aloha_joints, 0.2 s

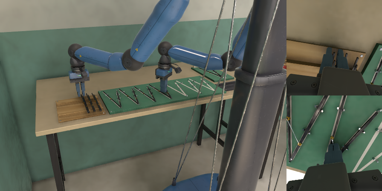R joints -51 15 87 0 -102 14, 366 131 18, 0 0 -100, 59 -81 0, 0. L joints 40 28 68 0 -96 -40, 479 554 18, 0 0 -100, 0 -100 0, 13. Torso joints 697. Base. Camera -701 673 547, 84 -33 -43, -37 -93 0
[0.702, 0.490, 1.182, 0.000, -1.670, -0.704, 0.14, -0.883, 0.267, 1.522, -0.002, -1.788, 0.250, 0.00, 0.697, 0.000, 0.000, 0.000]

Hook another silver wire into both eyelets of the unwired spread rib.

[0.702, 0.490, 1.181, 0.000, -1.669, -0.703, 0.02, -0.882, 0.267, 1.521, -0.002, -1.788, 0.250, 0.16, 0.697, 0.000, 0.000, 0.000]
